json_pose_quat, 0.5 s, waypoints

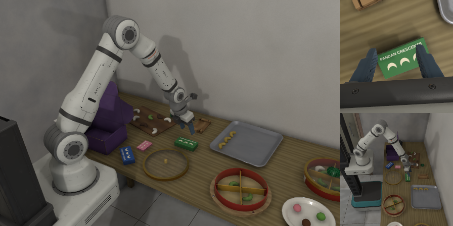R 580 -180 83, 31 -11 -95, -33 -94 0, 57. Base. Camera -420 -696 835, 74 45 -51, 50 -87 -4
{"arm": {"position": [0.580, -0.180, 0.083], "rotation": [0.028, 0.972, -0.166, 0.162], "gripper": 0.057}, "base": [0.000, 0.000, 0.000]}

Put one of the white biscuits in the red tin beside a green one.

{"arm": {"position": [0.652, 0.004, 0.075], "rotation": [-0.027, 0.975, -0.144, 0.169]}}
